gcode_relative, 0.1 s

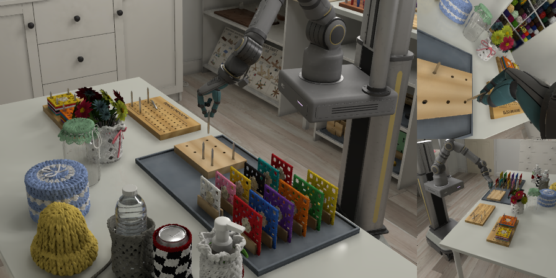R 506 213 118, 0 0 -100, 95 -30 0, 0, tips 13 31 105, 14 46 106, 5 36 59. Base. Camera 904 1726 828, -23 -86 -45, -97 25 1

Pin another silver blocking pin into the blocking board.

G91 G1 X7.1 Y-23.4 Z-0.6
